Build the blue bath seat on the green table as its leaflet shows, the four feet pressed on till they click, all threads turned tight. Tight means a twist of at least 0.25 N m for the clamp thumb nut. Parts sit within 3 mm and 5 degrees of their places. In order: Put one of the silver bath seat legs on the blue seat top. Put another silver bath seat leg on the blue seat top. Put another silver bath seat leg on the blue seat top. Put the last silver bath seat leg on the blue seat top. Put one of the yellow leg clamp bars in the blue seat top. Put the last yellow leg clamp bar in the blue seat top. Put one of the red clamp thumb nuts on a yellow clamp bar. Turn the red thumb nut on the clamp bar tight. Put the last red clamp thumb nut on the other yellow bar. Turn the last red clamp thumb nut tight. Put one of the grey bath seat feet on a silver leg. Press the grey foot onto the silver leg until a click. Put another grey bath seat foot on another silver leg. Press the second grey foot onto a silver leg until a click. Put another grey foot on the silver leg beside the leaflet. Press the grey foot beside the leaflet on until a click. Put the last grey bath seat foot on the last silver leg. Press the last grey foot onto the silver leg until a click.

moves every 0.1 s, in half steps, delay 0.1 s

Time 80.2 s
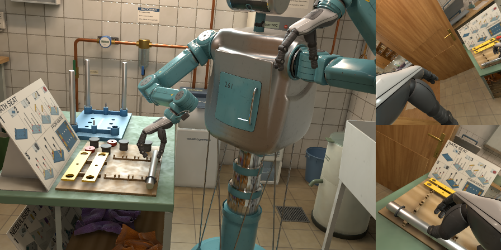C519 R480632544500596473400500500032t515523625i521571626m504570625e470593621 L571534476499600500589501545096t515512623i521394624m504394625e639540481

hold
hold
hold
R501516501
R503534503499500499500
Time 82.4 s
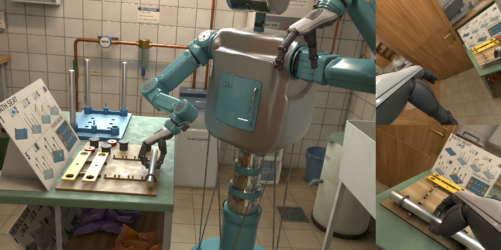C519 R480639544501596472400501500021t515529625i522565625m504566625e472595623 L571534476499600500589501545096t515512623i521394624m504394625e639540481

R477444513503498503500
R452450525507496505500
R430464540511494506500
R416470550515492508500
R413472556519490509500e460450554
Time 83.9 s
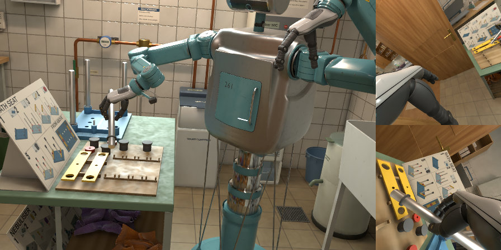C519 R434608581467589531410481460021t516529625i522565625m504565625e454566647 L571534476499600500589501545096t515512623i521394624m504394625e639540481

R470468541532484517500
R473470541532484517500
R477474543532484517500
R480478546532484517500
R484482550531484515500
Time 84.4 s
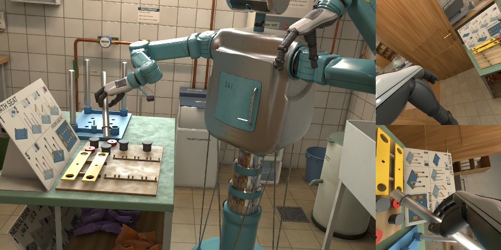C519 R428601592451573547419482444021t516529625i522565625m504565625e454560654 L571534476499600500589501545096t515512623i521394624m504394625e639540481

R488484552531486515500t499506498
R493490558532486517500e508482541
R499496561532484517500
R504502567531484515500
R510508570531484515500
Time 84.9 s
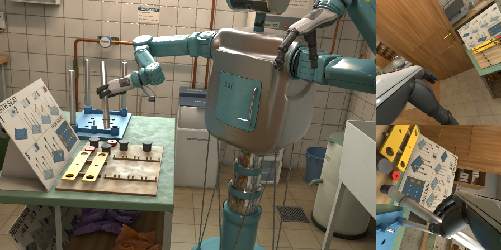C519 R426598610433548557432490427021t515529624i522565625m504565625e457556667 L571534476499600500589501545096t515512623i521394624m504394625e639540481

R517514571529486514500
R520518569528488512500
R522520562522490512500
R519518550517492509500
R513512529510496505500
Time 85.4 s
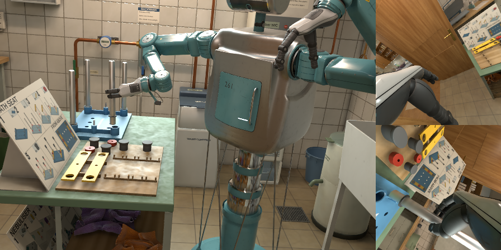C519 R431602625423530557440499420021t515529624i522565625m504565625e464556680 L571534476499600500589501545096t515512623i521394624m504394625e639540481

R505504512
hold
hold
hold
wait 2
R500510500
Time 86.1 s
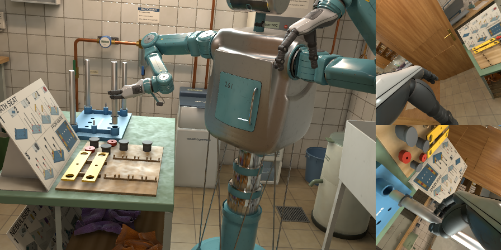C519 R431602626423528557440500420021t515529624i522565625m504565625e465556681 L571534476499600500589501545096t515512623i521394624m504394625e639540481

R501520499
R501522499
R501518499
R500514500
R500512500
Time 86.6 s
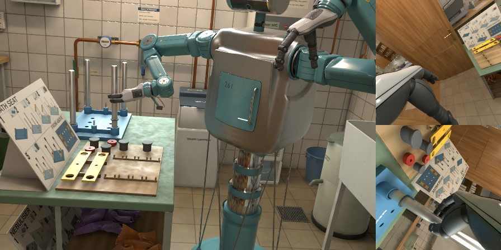C519 R431607626423528558440500420021t515529624i522565625m504565625e464558679 L571534476499600500589501545096t515512623i521394624m504394625e639540481

R500508500
hold
hold
hold
R503514500501500501500
R503530500
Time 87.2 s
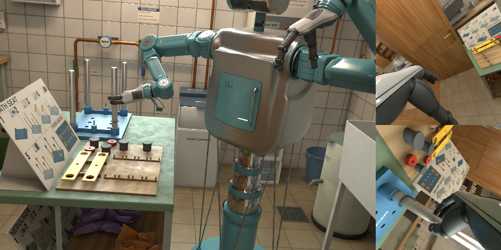C519 R431608626423528557440500420021t515529624i522565625m504565625e463559678 L571534476499600500589501545096t515512623i521394624m504394625e639540481

R501534499501498501500
R503528497501498501500
R501516499e495506486
hold
R500502500
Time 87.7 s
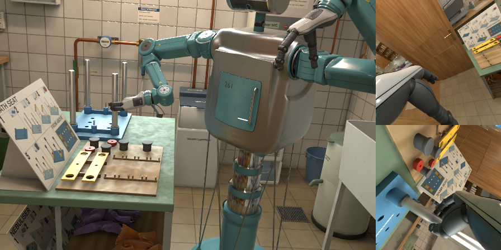C519 R432615626422526557441500419021t515529624i522565625m504565625e462561675 L571534476499600500589501545096t515512623i521394624m504394625e639540481

hold
Rt501504499i499497500
Rt501501500i500499500m500499500
R501500499t500499500i500501500m500501500
R515500489t500499500m500502500
R531500477t500498500i500502500m500503500
R538502465497502500500t500498500i500503500m500503500
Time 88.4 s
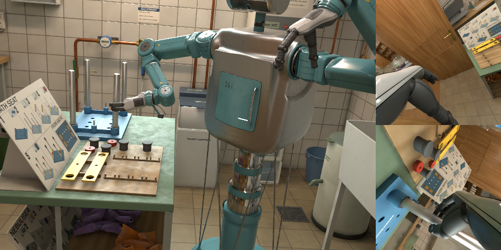C519 R436615623422527557441500419025t514527624i521567625m504568625e461563672 L571534476500600500589501545096t515512623i521394624m504394625e639540481

R536502456497504500500t501494500i500506500m500505500e495546459
R515508454493506495500t501489500i500511500m500510500e500544465
R486514453486510491500t501488500i500511500m500511500
R455516449479514489500t500491500i500508500
R436518445475516488500
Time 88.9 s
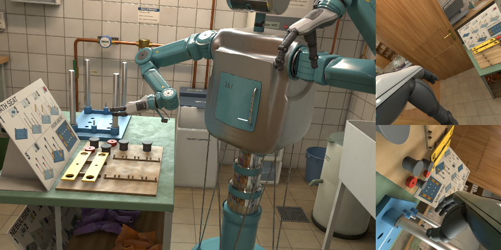C519 R435618612428536560435496424050t515515624i521579625m504580625e460572662 L571534476499600500589501545096t515512623i521394624m504394625e639540481

R429520440471516486500
R429522435469518485500
R435522429468518483500
R442522425468518483500e493508442
R454522420469518485500e496510436
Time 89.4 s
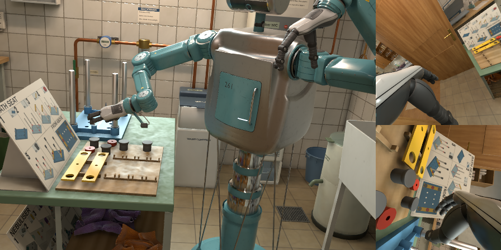C519 R417625592447563557420487441053t515513624i521581625m504581625e458574650 L571534476500600500589501545096t515512623i521394624m504394625e639540481

R462522415468518486500e500516429
R475522414468518486500e504518431
R487518415469516485500
R498514421469516485500
R507512428469518485500
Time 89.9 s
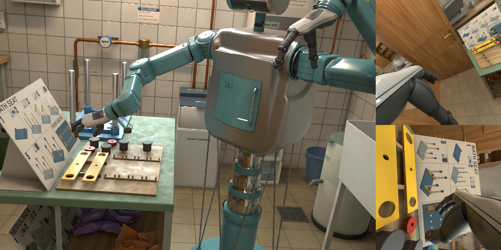C519 R413631572464581546411485458053t515513624i521581625m504581625e459578632 L571534476500600500589501545096t515512623i521394624m504394625e639540481

R515512437469518485500
R522510441469518485500
R526508446468518486500
R529506449469518485500
R532506452469518485500
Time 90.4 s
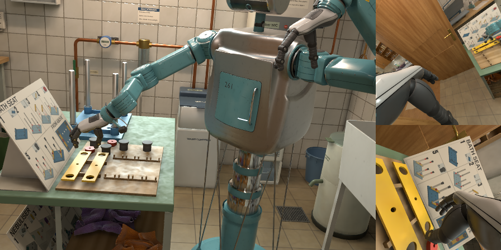C519 R420634556483595525403489478053t515513624i521581625m504581625e463582622 L571534476499600500589501545096t515512623i521394624m504394625e639540481

R533504453469520485500e512506478
R534504458472518485500e511506482
R533502462475516488500
R528506471479514489500
R522502477482510492500
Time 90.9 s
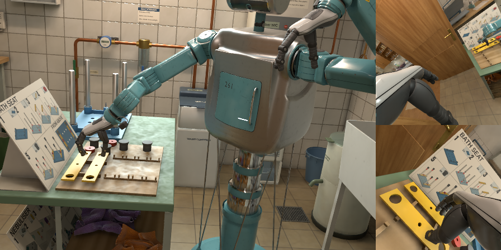C519 R428635544498600503400498495053t515513624i521581625m504581625e466585617 L571534476500600500589501545096t515512623i521394624m504394625e639540481

R513502485489506494500
hold
hold
hold
hold
R503518500501502501500
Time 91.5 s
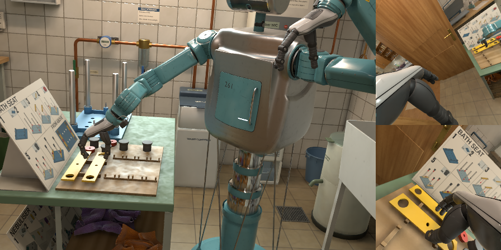C519 R430635542500600498400500498053t515513624i521581625m504581625e466585617 L571534476499600500589501545096t515512623i521394624m504394625e639540481

R504538499504504502500
R503544500
R500536500
R500522500
hold
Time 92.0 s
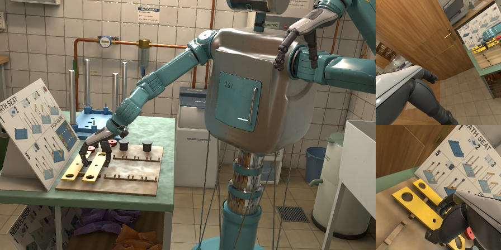C519 R431644542500600500400500500053t515513624i521581625m504580625e469588614 L571534476500600500589501545096t515512623i521394624m504394625e639540481

hold
Rt500504500i500497500m501497500
Rt500506500i500495500m501495500
Rt500506500i500495500m500495500
Rt500505500i500495500m500495500
Rt500504500i500495500m500495500
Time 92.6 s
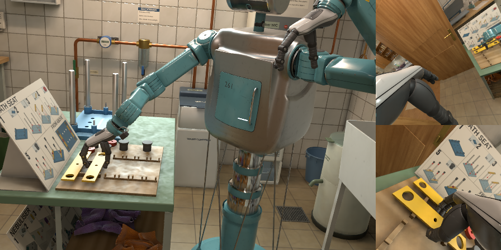C519 R431644542500600500400500500041t515519624i521575625m504575625e469588614 L571534476499600500589501545096t515512623i521394624m504394625e639540481

Rt500504500i500495500m500499500
Rt500502500i500499500
Rt501506499i500497499m500498499
R500498500
R500482500t500508498i499495499m500496499
R499460501t500507499
R488438508e477474510
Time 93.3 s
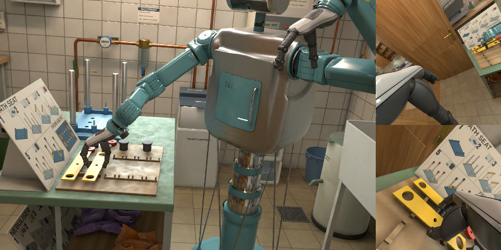C519 R431640542500600500400500500038t515520624i521573625m504573625e468587615 L571534476500600500589501545096t515512623i521394624m504394625e639540481

R474426516500502500500
R455422531500504500500
R440426544500506500500
R434428555500506500500
R438428560500508500500
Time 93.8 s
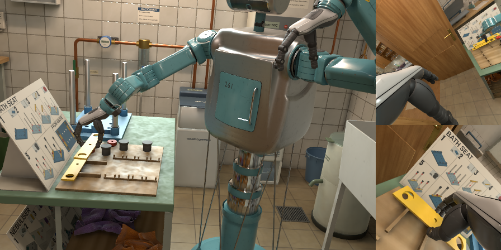C519 R419621552499600500400499503038t515520624i521573625m504573625e461579622 L571534476499600500589501545096t515512623i521394624m504394625e639540481

R445430567501510499500
R453432573500510500500e474464551
R461434582500512500500
R468434586500512500500
R476438590501514499500
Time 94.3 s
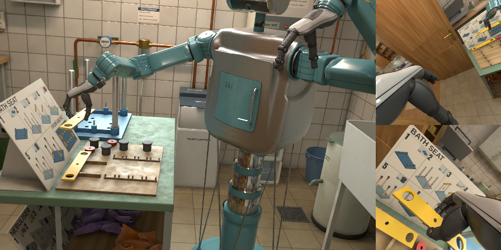C519 R408605569500600500401500512038t515520624i521573625m504573625e455571637 L571534476499600500589501545096t515512623i521394624m504394625e639540481

R485440593501514499500
R492442594500516500500
R496444596500516500500
R502448599501516499500
R507448599501516499500e508466574
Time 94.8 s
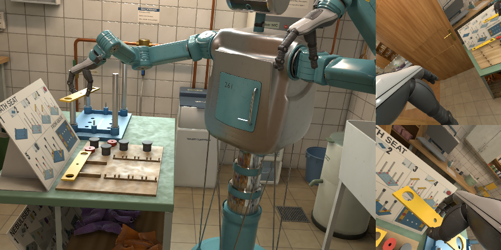C519 R405588597500600500404500527038t515520624i521573625m504573625e455564655 L571534476499600500589501545096t515512623i521394624m504394625e639540481

R510450599500516500500e514462577
R513450600500518500500
R514454601501518499500
R514458601501520499500
R511460604501524499500
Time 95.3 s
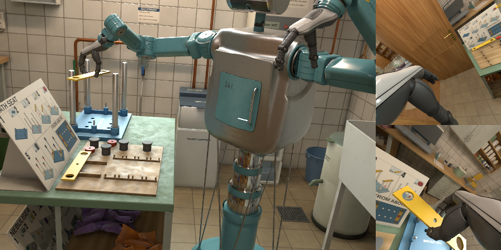C519 R409577621499600500408500540038t515520624i521573625m504573625e461554675 L571534476499600500589501545096t515512623i521394624m504394625e639540481

R510464605501526499500
R510468608500530500500
R507472608500534500500
R503478603500536500500t499508499i501496500m500498500
R500486598500536500500
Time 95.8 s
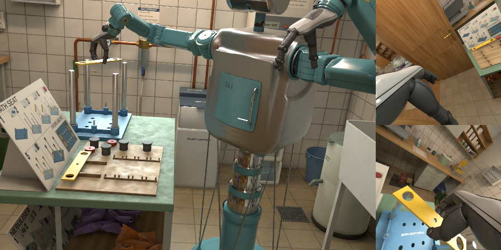C519 R411568651499600500425500566038t515520624i521573625m504573625e473541691 L571534476499600500589501545096t515512623i521394624m504394625e639540481

R498492592500538500500
R498496586501540499500
R495502580501538499500
R493506575500538500500
R491508570501538501500
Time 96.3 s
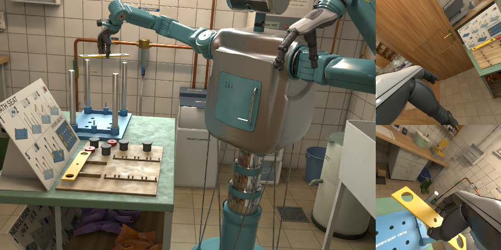C519 R411568674500600499452500588038t514520624i522573626m504574626e479533697 L571534476499600500589501545096t515512623i521394624m504394625e639540481

R490510563501538501500
R489514559501538501500
R489516553501538499500
R490516548501534499500t501507499m500496499
R490514539500528500500
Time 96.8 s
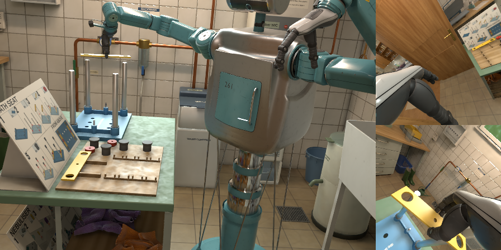C519 R408571688500600500481500598038t514520624i522573626m504574626e477535695 L571534476499600500589501545096t515512623i521394624m504394625e639540481

R492512532501522501500
R493510525501518501500
R497504514500512500500
R500502506
hold
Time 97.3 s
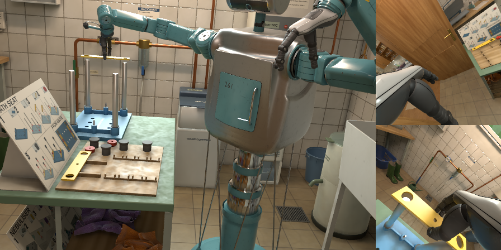C519 R407574694500600499498501600038t514520625i522573626m504574626e475538694 L571534476499600500589501545096t515512623i521394624m504394625e639540481

hold
hold
hold
hold
R501510499503502500500t502507499i499496499
R503520494503504500500
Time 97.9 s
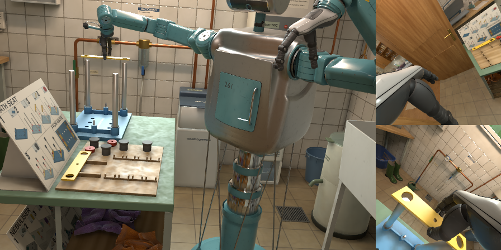C519 R407575695500600501498499600038t515520625i522573626m504574626e475537694 L571534476499600500589501545096t515512623i521394624m504394625e639540481

R503522494
R501516499
R501512501
R500514500
hold
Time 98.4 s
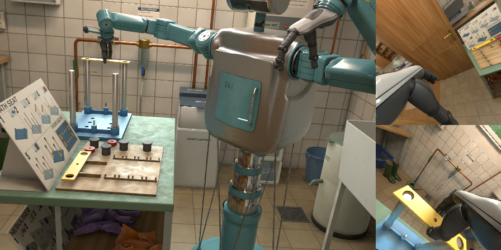C519 R407579694499600501500499600038t516520625i521573625m504573625e476537694 L571534476499600500589501545096t515512623i521394624m504394625e639540481

hold
Rt499506499i500495500m500498500
Rm500498500
Ri500495499
Rt500505499m500498500
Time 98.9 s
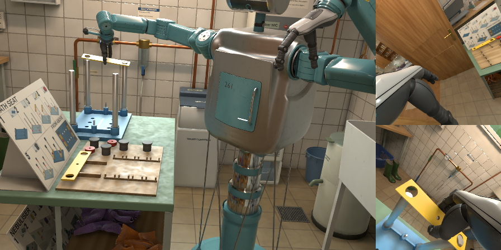C519 R407580694500600501500499600030t515525624i521569625m504569625e476537694 L571534476499600500589501545096t515512623i521394624m504394625e639540481

Ri500496499
Rt500506499
R500490500m500499500
R500482500
R500484500
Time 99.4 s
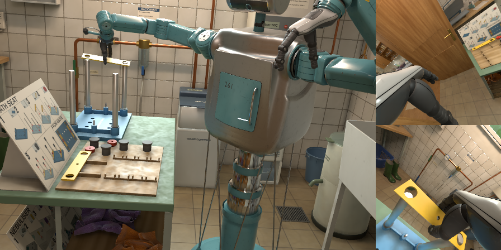C519 R407579694500600501499499600028t515525624i521568625m504567625e475537694 L571534476499600500589501545096t515512623i521394624m504394625e639540481

R500490500
hold
hold
hold
hold
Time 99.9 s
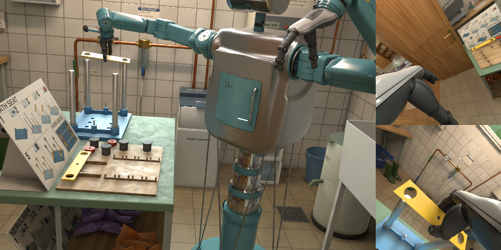C519 R407577694500600501499499600027t514525624i521568625m504567625e475538694 L571534476499600500589501545096t515512623i521394624m504394625e639540481

hold
hold
R500484500
R500474500
R501480499
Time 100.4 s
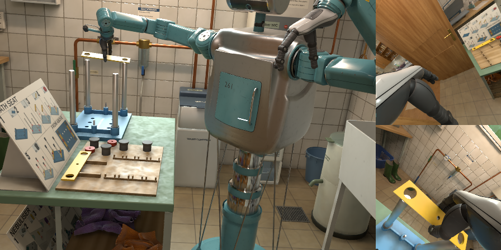C519 R407574694500600501499499600027t514526624i521568625m504567625e475538693 L571534476499600500589501545096t515512623i521394624m504394625e639540481

hold
R500498500
hold
R501498501
R504500507 B500501502
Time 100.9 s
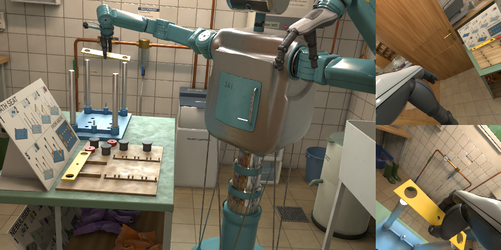C519 R407573694500600501500499600027t514526624i521568625m504567625e475538693 L571534476499600500589501545096t515512623i521394624m504394625e639540481

R509500519500502500500 B501501506
R516498532500506500500 B503502510
R519498542500506500500 B504503513
R522498550500506500500 B504504516
R526498558500508500500 B504504519
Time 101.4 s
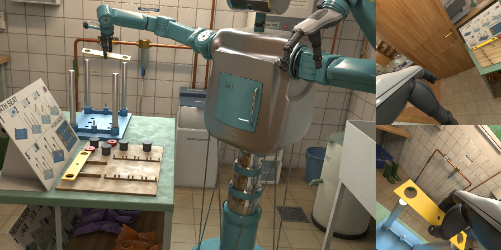C519 R407573694500600501499499600027t514526624i521568625m504567625e477532691 L575534474500600500587501549096t515512623i521394624m504394625e644540481

R529498563500510500500t502506499i500496500m500499500 B505505520
R530498565501510501500 B505505521
R529498563501508501500 B505505521
R529498561500508500500 B505504520
R526498555500508500500 B504504517
